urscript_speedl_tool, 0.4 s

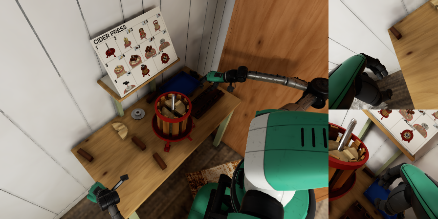R 226 857 796, -25 96 13, -86 -29 41, 28, tips 15 25 124, 24 68 125, 6 68 125, -10 40 66, -22 39 59. L -293 996 257, -1 100 0, 82 1 -58, 30, tips 15 -24 124, 24 -70 125, 6 -69 125, -10 -40 66, -21 -39 59. Base. Camera 1168, -1 80 60, 100 1 0

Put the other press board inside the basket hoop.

speedl(in_tool([-0.001, 0.000, 0.000, 0.00, 0.00, 0.00]), a=5) # right
rq_move(181) # right
set_thumb([0.000, 0.000, 0.000]) # right
set_index([0.000, 0.000, 0.000]) # right
set_middle([0.000, 0.000, 0.000]) # right
set_ring([0.000, 0.000, 0.000]) # right
set_little([0.000, 0.000, 0.000]) # right
speedl(in_tool([-0.001, 0.001, 0.000, 0.00, 0.00, 0.00]), a=5) # left
rq_move(175) # left
set_thumb([0.000, 0.000, 0.000]) # left
set_index([0.000, 0.000, 0.000]) # left
set_middle([0.000, 0.000, 0.000]) # left
set_ring([0.000, 0.000, 0.000]) # left
set_little([0.000, 0.000, 0.000]) # left
set_base([0.074, -0.089, -0.261])
